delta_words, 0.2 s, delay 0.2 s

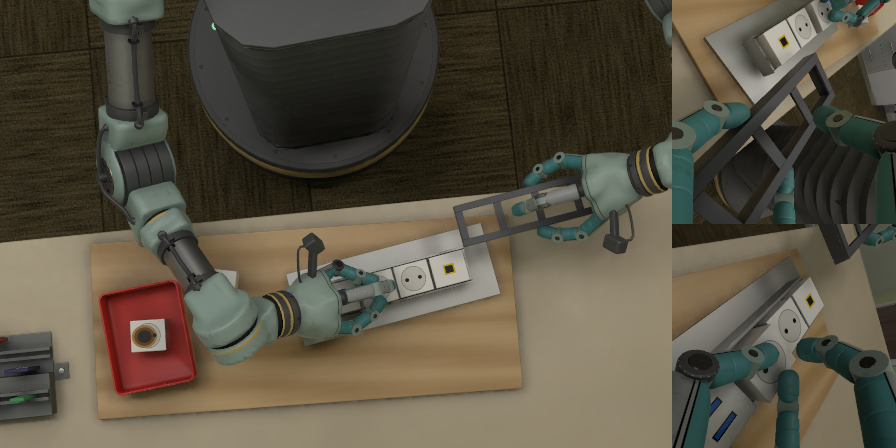R 64 1265 23, 80 56 21, 49 -41 -77, 18, tips 0 -14 144, 17 10 147, -14 12 146. L 278 1224 135, -73 65 -20, -64 -76 -15, 58, tips 0 34 147, 33 -19 147, -34 -20 147. Base. Camera 1354, 1 100 9, 100 -1 0

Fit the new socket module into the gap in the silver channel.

R left 1 down 26 near 1 tipleft 1 open 9t500488505i500500500m494496502 L near 1 tipaway 0 close 15t500500500i455505480m545505480 B500500500
